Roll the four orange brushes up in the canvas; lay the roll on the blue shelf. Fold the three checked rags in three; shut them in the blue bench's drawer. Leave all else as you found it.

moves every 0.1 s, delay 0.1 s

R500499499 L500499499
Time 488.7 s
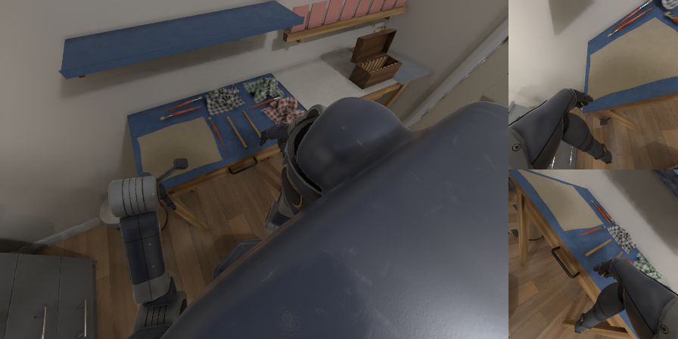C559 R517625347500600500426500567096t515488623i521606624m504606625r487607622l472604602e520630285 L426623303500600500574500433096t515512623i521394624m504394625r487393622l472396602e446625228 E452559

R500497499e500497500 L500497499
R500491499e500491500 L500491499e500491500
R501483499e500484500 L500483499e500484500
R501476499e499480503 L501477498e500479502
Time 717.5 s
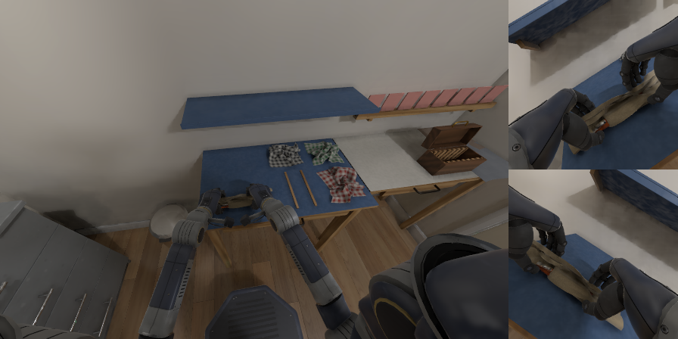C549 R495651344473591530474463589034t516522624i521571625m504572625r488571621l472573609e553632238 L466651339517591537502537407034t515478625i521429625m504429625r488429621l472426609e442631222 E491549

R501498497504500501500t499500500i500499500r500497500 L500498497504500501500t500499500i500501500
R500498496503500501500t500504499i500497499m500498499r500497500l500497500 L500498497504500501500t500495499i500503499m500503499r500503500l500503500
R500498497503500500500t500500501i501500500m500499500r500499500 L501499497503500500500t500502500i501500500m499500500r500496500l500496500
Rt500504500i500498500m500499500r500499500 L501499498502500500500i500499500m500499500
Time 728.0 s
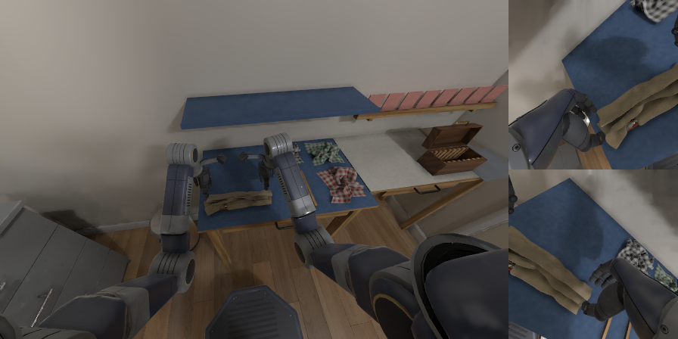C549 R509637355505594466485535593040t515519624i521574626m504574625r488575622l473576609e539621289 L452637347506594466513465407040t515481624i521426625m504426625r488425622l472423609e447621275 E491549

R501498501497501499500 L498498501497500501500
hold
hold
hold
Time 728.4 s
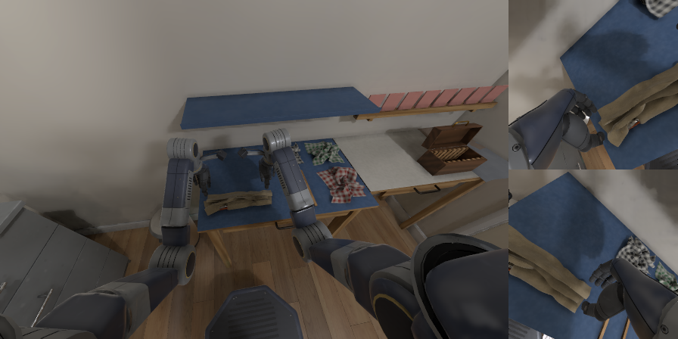C549 R510637356505593463486537592040t515519624i521574626m504574625r488575622l473576609e539620291 L451637347505593463513463408040t515481624i521426625m504426625r488425622l472423609e447620277 E491549

hold
R500500498t500497500i500504500m500504500r500503500l500504500 L501500498t500504500i500495500m500495500r500495500l500496500
Rt500489500i500512500m500512500r500512500l500512500 L502500498501500499500t500513500i500487500m500487500r500487500l500487500
R499500496501499500500t500481500i500520500m500518500r500519500l500516498 L503500497t500520500i500480500m500482500r500480500l501485498
R499500494501499501500t500479500i500524499m500524500r500521500l500517495 L503500496501501499500t500524500i500479501m500478501r500477500l501484495
R498501493502498502500t500481499i500517499m500520500r500520500l500513495 L505501495502502499500t500519499i500481499m500481500r500483500l500486493
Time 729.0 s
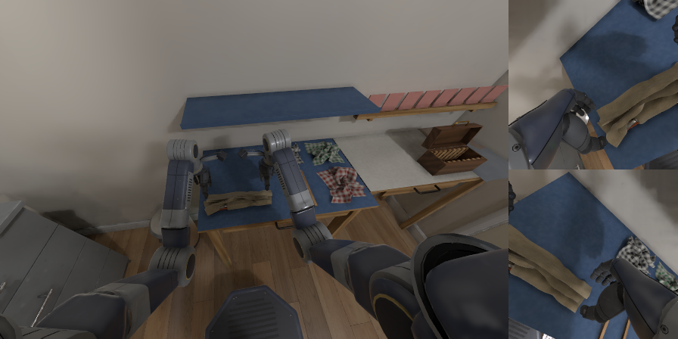C549 R509637355505593464485537592070t515505625i521591626m504589626r487591622l472591608e539621290 L452637347506593464513463408072t515497625i521409626m504410625r488408622l473410609e447621276 E491549

R498501492502498502500t500487498m500513499l500511495 L506502495503502499500t500511498m500487499
R498502491502498502500i500504499 L507502495503502499500m500494499r500495500
R497502491502498502500m500502500 L508502494503502499500
R497502490502498502500 L508502493503502499500l499496498
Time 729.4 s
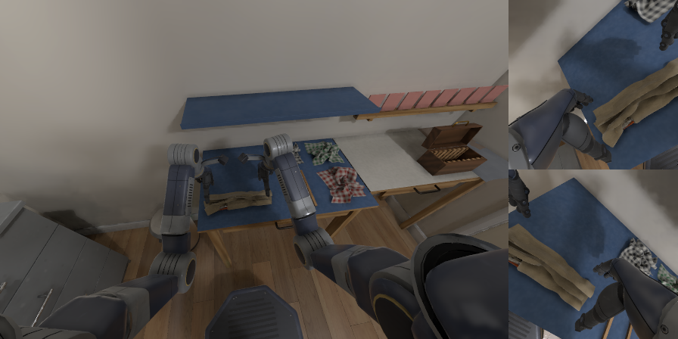C549 R508638352503594467482533592096t515489623i521605625m504606625r487606622l472604603e540624286 L455638345506594467509467406096t515512623i521395625m504394625r487394622l473400604e447623272 E491549

R498502490502498502500 L507502494503502498500
R498502491503498502500 L507502494503502498500
R497502491503498502500 L507502494502502499500
R497502490502497502500 L507502494502502499500
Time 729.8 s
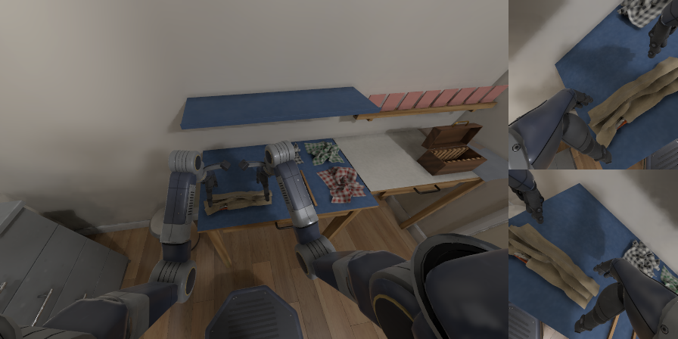C549 R507639348501596471478529593096t515488623i521606624m504607625r487607622l472604602e541626281 L458639343507596471505471404096t515512623i521395625m504394625r487393622l472396602e447625268 E491549

R497502490502497502500 L507502495503502499500
R498503492502498502500 L507503495503502499500
R498504493501499502500 L506504495502502499500
R499505494501499501500 L504505496502502499500
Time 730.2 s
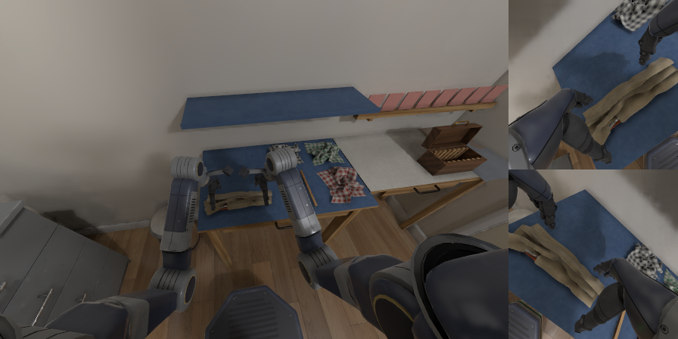C549 R506641345500596473473525593096t515488623i521606624m504607625r487607622l472604602e542628276 L461641341508596475502475403096t515512623i521395625m504394625r487393622l472396602e448627264 E491549

R499506496501499501500 L503506497
R500508497 L502508498
R500509498 L501509498
R500509499 L500509499
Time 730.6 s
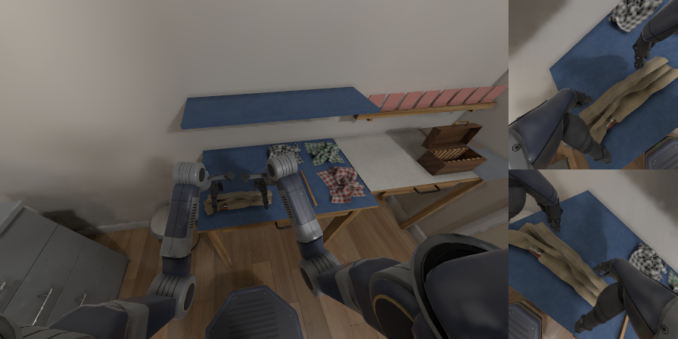C549 R505644343499597474472524593096t515488623i521606624m504607625r487607622l472604602e543629273 L463644340508597476501476403096t515512623i521395625m504394625r487393622l472396602e447628261 E491549

R500509499 L500509499
R500509499501500500500 L499509499
R500508499 L500508499
R500506499 L500506499
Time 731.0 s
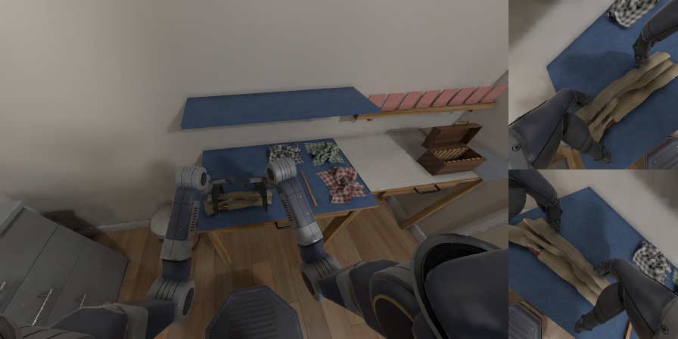C549 R505648343499597475472524593096t515488623i521606624m504607625r487607622l472604602e544630271 L463648340508597476501476403096t515512623i521395625m504394625r487393622l472396602e447629259 E491549

R500505499 L500505499
R500503499 L500503499
R500502499 L500502499
hold
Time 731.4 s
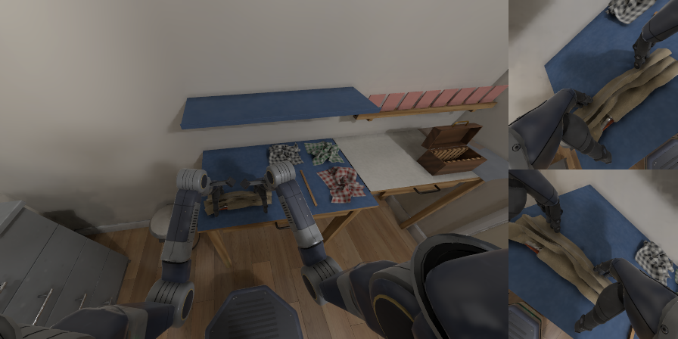C549 R505650343499597475472524593096t515488623i521606624m504607625r487607622l472604602e544630270 L463650340508597476501476403096t515512623i521395625m504394625r487393622l472396602e447629259 E491549

hold
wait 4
R501500499 L500500499
hold
R500500499
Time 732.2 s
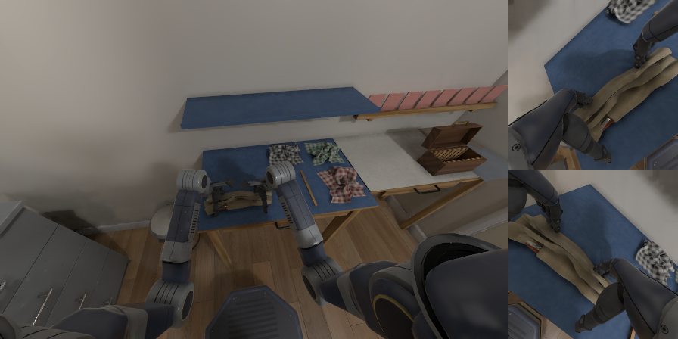C549 R505651343499597475472524593096t515488623i521606624m504607625r487607622l472604602e544630270 L463651340508597476501476403096t515512623i521395625m504394625r487393622l472396602e447629258 E491549

L500500499
hold
R500500499
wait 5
R500500500m500499500 L500500499
R500501500 L500501499
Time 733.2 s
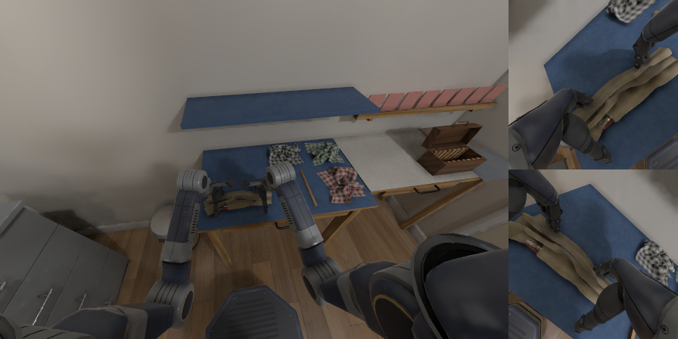C549 R505651343499597475472524593096t515488623i521606624m504606625r487607622l472604602e544630270 L463651340508597476501476403096t515512623i521395625m504394625r487393622l472396602e447629258 E491549

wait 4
Rm500501500
hold
hold
R500501499 L500501500
hold
L500501499
R500501499 Lm499499501
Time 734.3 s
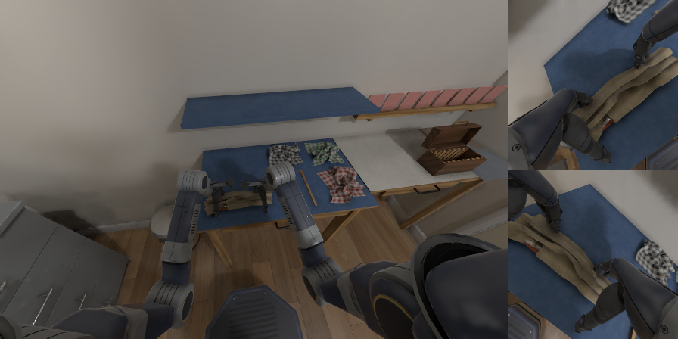C549 R505651344499597476472523593096t515488623i521606624m504606625r487607622l472604602e544630270 L463651341508597477501477403096t515512623i521395625m504395625r487393622l472396602e447629258 E491549

Lm499498501
hold
Rm500501500
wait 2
R500501501 L500502501m500497499
R500501503 L499502504
R499501505 L499501505
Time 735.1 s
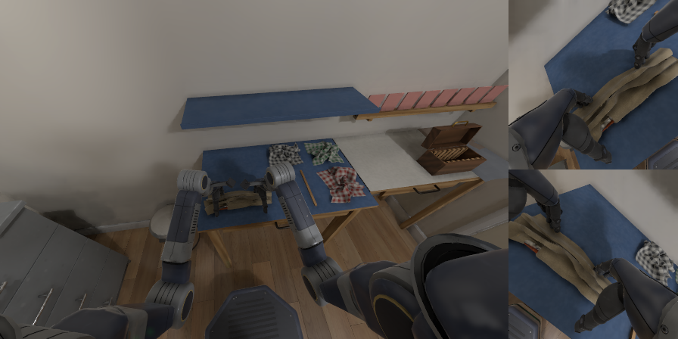C549 R505651344499597476472523593096t515488623i521606624m504606625r487607622l472604602e544630270 L463651341508597477501477403096t515512623i521395625m504395626r487393622l472396602e447629259 E491549

R499501505 L499501505499500499500
R499501505m499502500 L499501505
R500501504 L499501505
R500501504m499503500 L499501505
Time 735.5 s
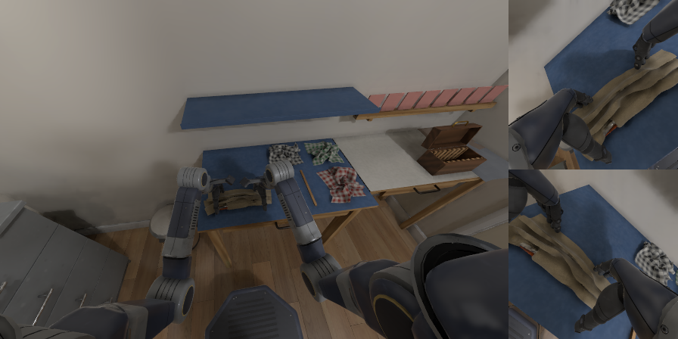C549 R505651347499597476472523593096t515488623i521606624m504605625r487607622l472604602e544630272 L462651344509597477500477403096t515512623i521395625m504394625r487393622l472396602e447629261 E491549

R500501505 L499501505
R499501505m500503500 L499501505
R499502504 L499501505
R499502504m500503500 L499501505
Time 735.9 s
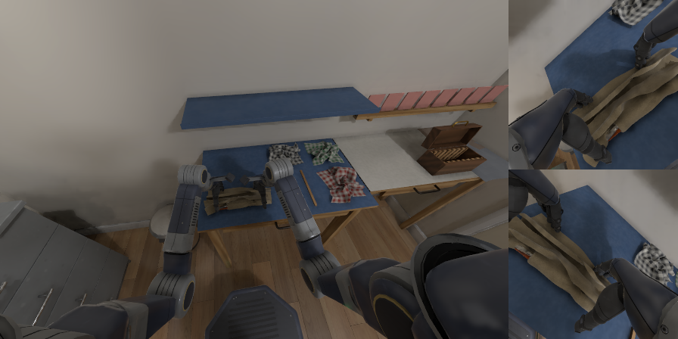C549 R505651349499597476472523593096t515488623i521606624m504606625r487607622l472604602e543629274 L462651346509597477500477403096t515512623i521395625m504394625r487393622l472396602e447628263 E491549

R500502504 L499501505m499497500
R500502504 L499501505
R499501505 L499501505
R499502505 L499502505
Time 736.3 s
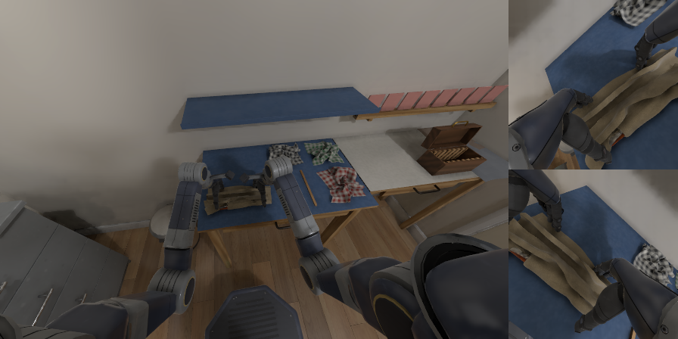C549 R504651351499597476472523593096t515488623i521606624m504606625r487607622l472604602e543628276 L461651349509597477500477403096t515512623i521395625m504393625r487393622l472396602e447627265 E491549

R499502504 L499502505m500498500
R500502504 L499502504
R500502505 L500502505m500498500
R499502505 L500502505
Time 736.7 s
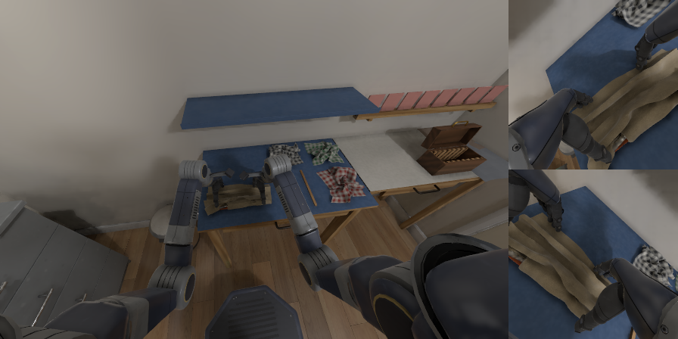C549 R504651354499597476472523593096t515488623i521606624m504606625r487607622l472604602e542628278 L461651352509597477500477403096t515512623i521395625m504393625r487393622l472396602e447626268 E491549

R499502504 L499502505
R499502504 L499502505
R499502504 L499501505
R500502504 L499501505
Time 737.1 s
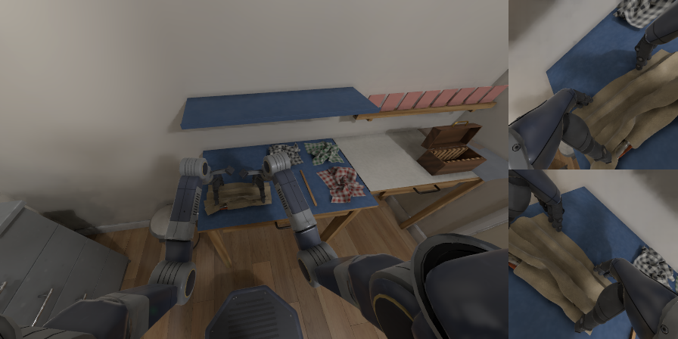C549 R503651356499597476472523593096t515488623i521606624m504606625r487607622l472604602e542627280 L461651354509597477500477403096t515512623i521395625m504394625r487393622l472396602e447625270 E491549

R500502504m500503499 L499502505
R500502504 L499502505
R499502504 L499502504
R499501505m500503500 L499501504
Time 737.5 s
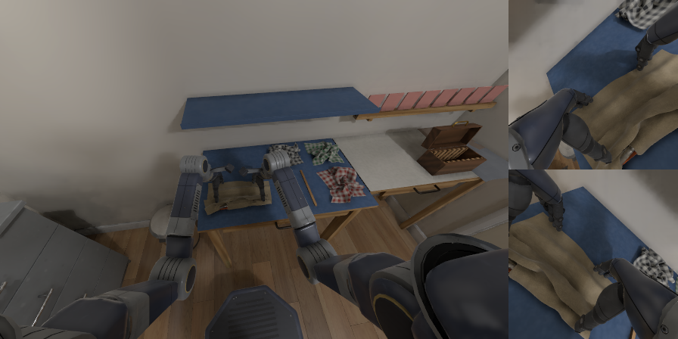C549 R503651358499597476472523593096t515488623i521606624m504607625r487607622l472604602e541626281 L460651357509597477500477403096t515512623i521395625m504394625r487393622l472396602e447624271 E491549

R499501504 L499501505
R500501502 L499502503
R500501500
hold
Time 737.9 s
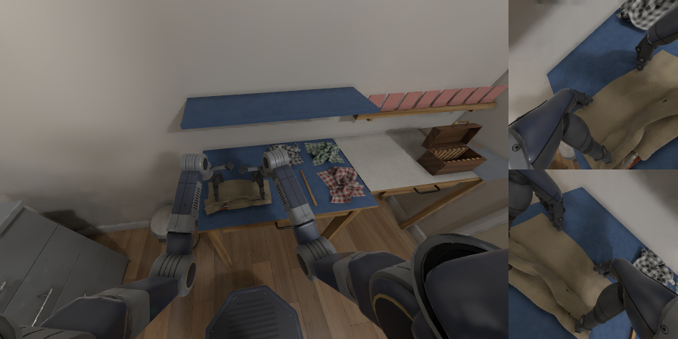C549 R503651359499597476472523593096t515488623i521606624m504608625r487607622l472604602e541626282 L460651358509597477500477403096t515512623i521395625m504394625r487393622l472396602e447623272 E491549

hold
Rm499501501 Lm499498499
hold
Rm499501501
R500502499m499501500
Lm499498500
Rm500501499
Lm499498501
hold
Rm499500500 Lm499499501
hold
Rm500500501
Lm500498500
L500502499499500500500
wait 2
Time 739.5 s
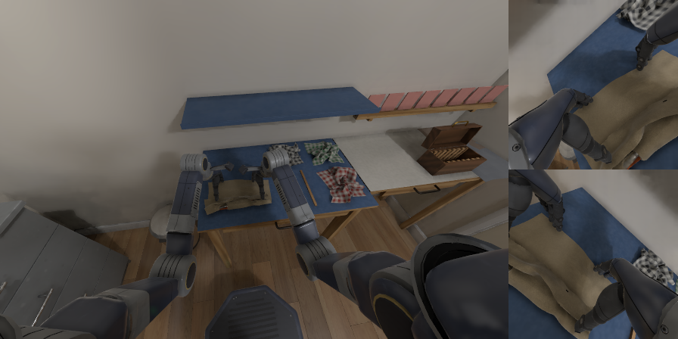C549 R503651359499597476472523593096t515488623i521606624m504607625r487607622l472604602e541626282 L460651358509597477500477403096t515512623i521395625m504394625r487393622l472396602e447623272 E491549

Rm500499500
Lm499498499
hold
hold
Rm499500500 Lm500498500
hold
hold
hold
hold
Rm500499501
hold
hold
hold
hold
hold
hold
hold
hold
hold
hold
Lm499498501
hold
Rm500499500
hold
hold
Lm500498499
Lm500497499
hold
hold
hold
hold
hold
hold
hold
hold
hold
Rm499499501
hold
Rm499498501
hold
hold
hold
Rm500499500
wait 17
Rm500500501
hold
hold
hold
hold
hold
Lm499498500
Rm500500499
hold
hold
hold
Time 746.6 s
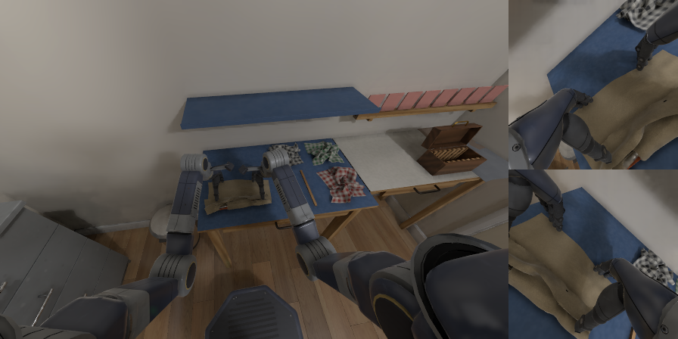C549 R503651359499597476472523593096t515488623i521606624m504606625r487607622l472604602e541626282 L460651358509597477500477403096t515512623i521395625m504394625r487393622l472396602e447623272 E491549

hold
Rm500499501
hold
Lm500498500
hold
hold
hold
hold
hold
hold
hold
hold
Rm500500501
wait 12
Rm499500500
R500502499t500513501i500493501m500492499r500493500l500495503 Lt500488502i500508501m500507500r500508500l500505503
R500502500t500517501i500488501m500488499r500488500l500492505 L500502500t500483502i500512501m500512500r500512500l500509505
R500502501t500515501i500487501m500488500 L499502501t500485501m500512500r500510499l500509504
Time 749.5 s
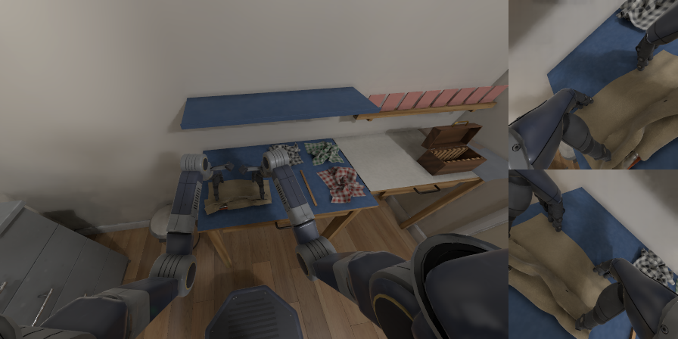C549 R503652359499597475472523593085t515499624i521598626m504599625r488599622l472600605e541626282 L460652358509597477500477403085t515502625i521404627m504399625r487401622l472401605e447623272 E491549

R500501502t500513500i500489500m500487501r500490499l500492503 L499501501t500490499i500506498m500512500r500510499l501509504
R499500502t500513500i500489500m500487501r500489500l500493503 L500500501500500500500t500491499i500507499m500512500r500511500l501508503
R500500502t500506500i500489500m500488500r500489500l500488502 L500500501t500489500i500510500m500512500r500513500l500510502
R500500502t500505500i500490500m500490500r500488500 L500500502t500494500i500512500m500512500r500512500l500512501
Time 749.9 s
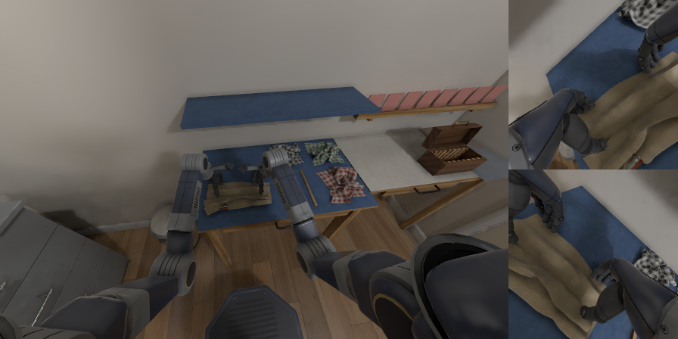C549 R503652360499597475472524593054t515514624i521583626m504583626r488586622l472589609e541625283 L460652359509597476500476403058t515488624i521414625m504415625r488415622l473413610e447623273 E491549

R500500502t500503500i500495500m500495500r500495500 L500500502t500496500i500505500m500505500r500505500l500505500
R499500502i500497500m500496500r500495500l500496500 L499500502t500498500i500505500m500504500r500504500l500502499
R499500502501500500500t500501500i500498500m500499500r500493500l500491500 L499500502t500498500i500501500m500501500l500501499
R499500502t500505499i500495499m500497499r500498500l500497500 L500500502501500500500t500499500i500502500m500502500l500501500
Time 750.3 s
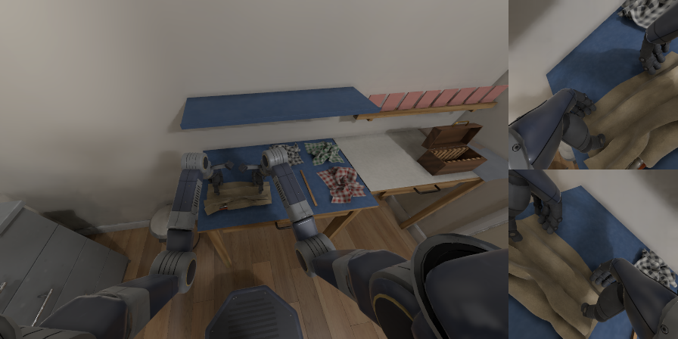C549 R503652362499597475472524593046t515516624i521578626m504578625r488578622l472581609e541625284 L460653360509597476500476403047t515484624i521422626m504422625r488422622l473419609e447622274 E491549

R500501501t500501500i500499500m500499500 L500500502t500497500i500502500l500501500
R500500502t500499500i500501500 L500501502t500499500i500501500
R500500502m500501500 L500500502
R500500502t500499500 L500500501t500501500
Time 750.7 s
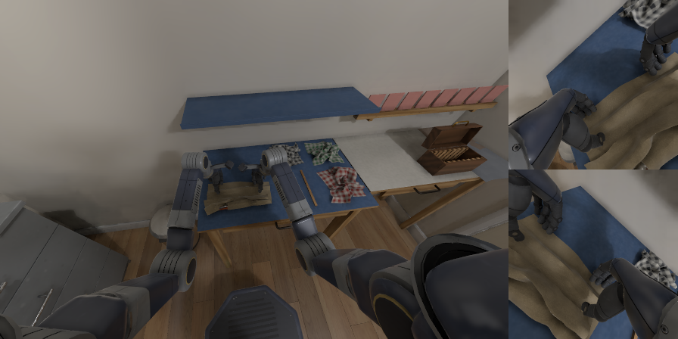C549 R503653363499597476472523593044t515517624i521576625m504576625r488577622l472579609e540624284 L460653362509597477500477403044t515482624i520423626m504423625r488423621l473421609e447622274 E491549

R500500502 L499500502
R500500502 L499500502
R499500502 L500500502
R499500502 L500500502
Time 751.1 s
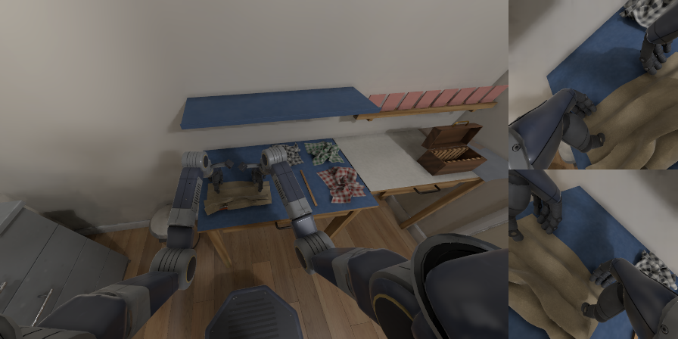C549 R502653364499597476472523593045t515517624i521577625m504576625r488577622l472579609e540624285 L459653363509597477500477403045t515483624i520423626m504424625r488423621l473421609e447621275 E491549

R500501502501500500500 L500500502501500500500
R500501502m500501501 L499501501
R500501501 L499501501
R500501500501500501500 L500501501501500500500
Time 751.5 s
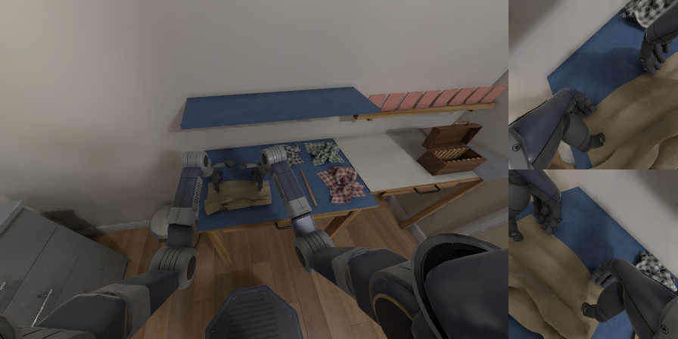C549 R502653366499597477472522593044t515517624i521576625m504575625r488577622l472579609e540624286 L459653364509597478500478402044t515483624i521423625m504424625r488423621l473421609e447621276 E491549

R500502499504500501500 L500502500504500501500i501500500m499498501
R500502498506500501500m499503501 L500502498506500501500
R500503497507500501500 L501502496507500501500
R500503497508500501500m499504501 L501503497508500501500m500497501
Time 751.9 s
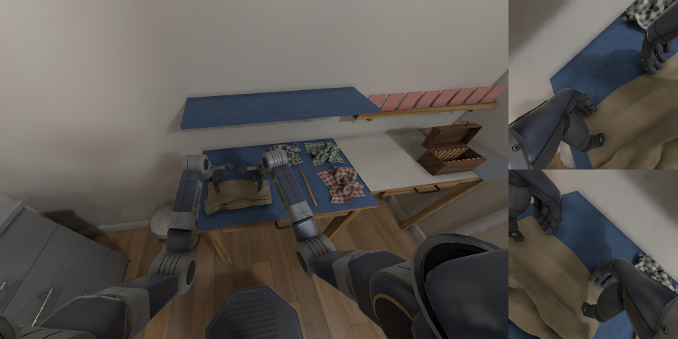C549 R502654366497599483472515595044t515517624i521576625m504575625r488577622l472579609e541625283 L459654364508599485500485401044t515483624i521424625m504424625r488423621l473421609e447623274 E491549

R501503497508500501500 L500503497508500501500
R501503497507500501500m500505501 L500503497507500502500
R500503498507500501500 L501503498507500502500m500497501
R500503498506500501500 L501503498506500501500m500497501
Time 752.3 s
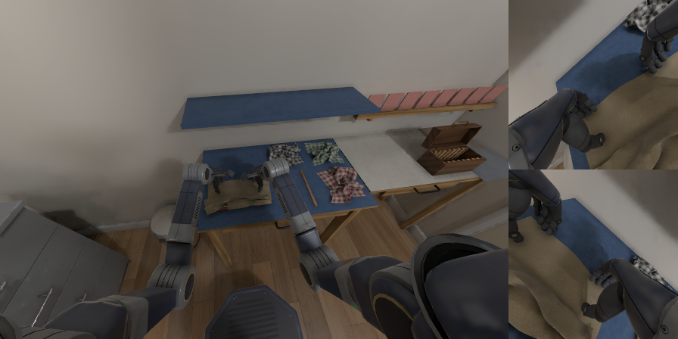C549 R502655366495600497472502596045t515517624i521576625m504577625r488577622l472579609e543629276 L459655364505600498501498400044t515483624i521424625m504424625r488423621l473421609e447627265 E491549

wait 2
Lm500497501
Rm501502501
Rt500507500i500492500m500494501r500492500l500494500 Lt500493500i500508500m500506501r500507500l500508500
R500502498t500511500i500489500m500489500r500489500 L500501497t500498500i500501500m500500501r500506500l500506500
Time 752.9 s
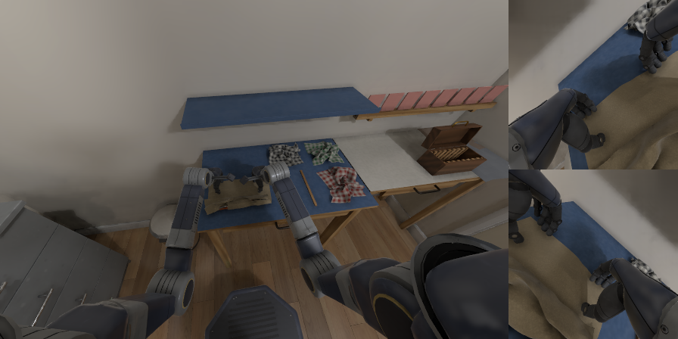C549 R502655366495600500472499596045t515517624i521576625m504577625r488577622l472579609e543629274 L459655364505600501501501400044t515483624i521424625m504424625r488423621l473421609e447627264 E491549

R501502496t500501500i500499500m500499500r500495500l500495500 L500502496t500494499i499503499m500502499r500506500l500505500
R501502495t500505499i500498499m500498499r500496500l500494500 L500502496t501490498i499505499m500504499r500505500l500504500
R501502495t501510498i500496499m500498500r500496500l500493500 L500502496
R501501496i500494499m500496500 L500501496r500502500
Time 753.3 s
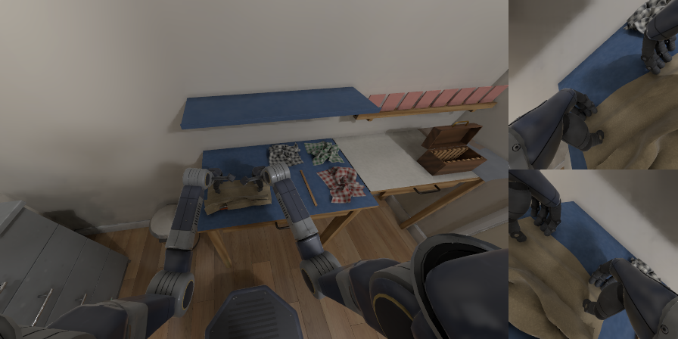C549 R502655365495600499472499596031t515525624i521569625m504572625r488568622l472570609e544630273 L459655363505600501501501400029t515474623i521430625m504428624r488431622l472429609e447628263 E491549

R501501496 L500501496t500496500i500503500m500502500r500502500l500502500
R501501496t500503500i500497500m500497500r500498500l501498500 L500501496t500497500m500502500r500502500l500502500
R501501496t500502500 L499501496t500497500i500502500m500503500r500502500l500503500
R501501496t500502500i500498500m500497500r500498500l500498500 L499501496t500497499i500503499m500503500r500503500l500503500
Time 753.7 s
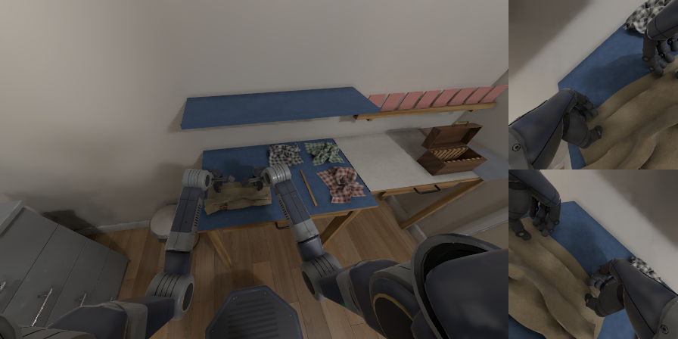C549 R503655364495600499472499596017t516534622i521564624m504568625r488564622l472566609e544630272 L459655362505600501500501400021t516469623i521434625m504430624r488434621l472431609e447628262 E491549

R501501496t500503500i500498500m500497500r500498500l500498500 L499501496t500497499m500503500
Ri500498500r500498500l500498500 Lt500497500i500502500r500502500l500502500
Rt499500500m500498500r500498500l500498500
Rt499498500r500497500l500498500 Li500502500m500501500r500501500
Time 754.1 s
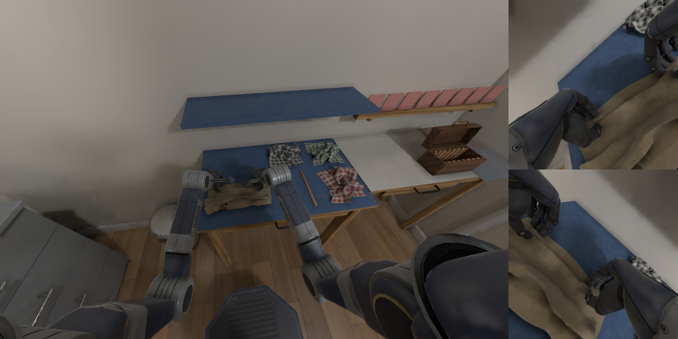C549 R503655363495600499471499596011t516537622i521561624m504565624r488562622l472563609e544630271 L459655361505600501500501400015t516465622i521436624m504434624r488437621l472435609e446628261 E491549

Rt499497501m500499501l500498500 Lt500498500i500503500m500502501r500502500l500502500
Rt500496501i500501500 Lr500502500
Lt499499500r500502500l500502500
Ri500501501 L500501499t499501500m500501500r500502500l500502500
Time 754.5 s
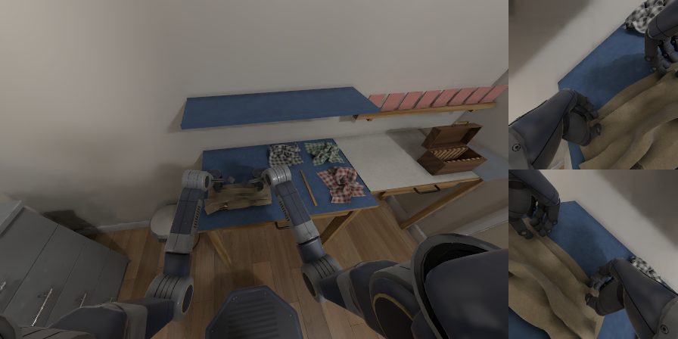C549 R503655363495600499471499596015t516533623i521562625m504564625r488559622l472561609e544630271 L459655361505600501501501400011t516464623i521439624m504437624r488440621l472438609e446628261 E491549

Rt500498501i500501501 Lt499503501i500499501r500502500l500502500
Rt500499500
Rt500504499i500498499m500499500r500499500l500499500 L500501498t500497499i500502499m500501500r500501500
R501502498t501510497i500495498m500497499 Lt501490498i500505499m500503500r500501500l500501500
R501502497t501512497i500494498m500496499 L500501497t501490497
R501501497 Li500504499m500502500r500501500l501501500
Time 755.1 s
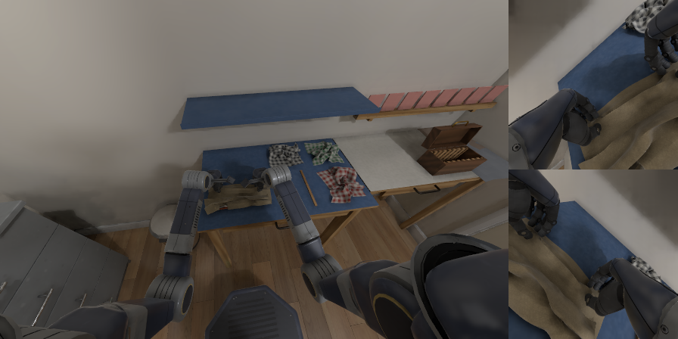C549 R503655363495600499471499596010t516536623i521560624m504563624r488558622l472560609e544630271 L459655361505600501500501400007t516462622i521441624m505438624r488441621l472439609e446629261 E491549

R501501497 L500500497t500495499i500504499m500502500r500502500l501502500
R501500497t500503499i500498500r500499500l500499500 L500500497t500496499
R501500497t500503499i500497499m500498500 L500500497m500502500r500502500l500502500
Rr500499500l500498500 Lt500496499i500505499m500502500r500502500l500502500
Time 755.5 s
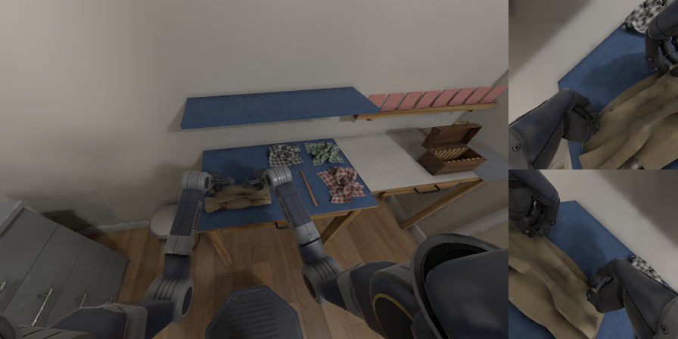C549 R503655362495600499472499596001t516543621i521557624m504560624r488558622l472560609e544630270 L459655360505600501501501400001t516457621i521443624m505441624r488443621l473441609e446629260 E491549

R501500498t500504499r500499500
Ri499496499r500499500 Lt501495499m500502500
Lt501494498i499506498m500503499r500502500l500501500
Rm500499500r500499500 L500501499l500502500
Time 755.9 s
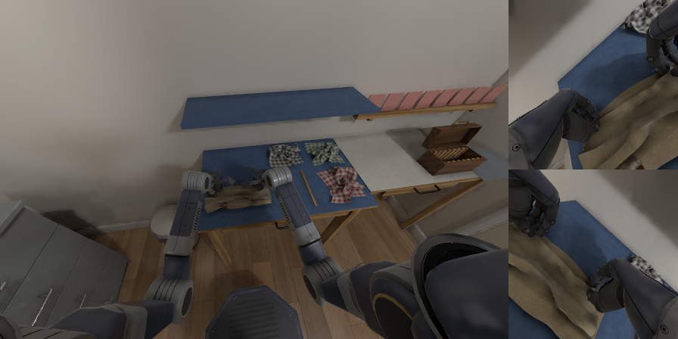C549 R503655361495600499472500596000t516543621i521557624m505559624r488556622l472558609e544630270 L459655360505600501501501400000t516457622i521443625m505443624r488446622l473444609e446629260 E491549

Rl500499500 Lt500494498
Ri500495499r500499500
Rt500504499m500499500 Lm500502500
hold
Rt500505498m500498500r500499500l500499500 Lt501493498
R500501499t500506498i500495498 L499501499i500507498
Ri500494498r500499500 Lm500502499r500501500
Lm500503499l500501500
hold
Rm500498500 Lt501492497r500501500
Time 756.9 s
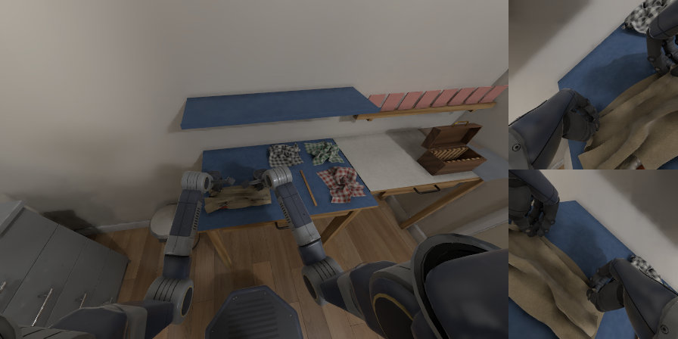C549 R503655361495600499472499596000t516543622i521556624m505558624r488554622l472556609e544630270 L459655360505600501501501400000t516457622i521443625m504444624r488448621l472446609e446629260 E491549

Li500508498
Rr500499500
Rl501499500 Lm500503499
Ll500501500
R500500499 L500501499r500501500
hold
R500499499 L500500499t500491497i499508497
R500498499t500506498 L500498499
R500496500 L500497499
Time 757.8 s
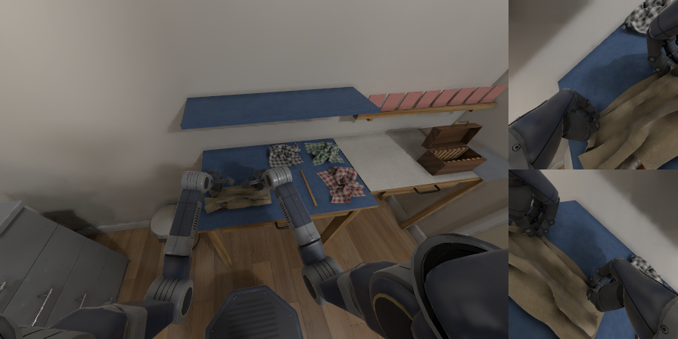C549 R503655361495600499472500596000t516543622i521556625m505557624r488553622l473555609e544630270 L459655359505600500501500400000t516457623i521444625m504445624r488449621l472447609e446629260 E491549

R500494500 L500495499m500502499
R500493499i499493498 L500493499
R500493499 L500492499
R500493499t501507497m500498499 L500492500
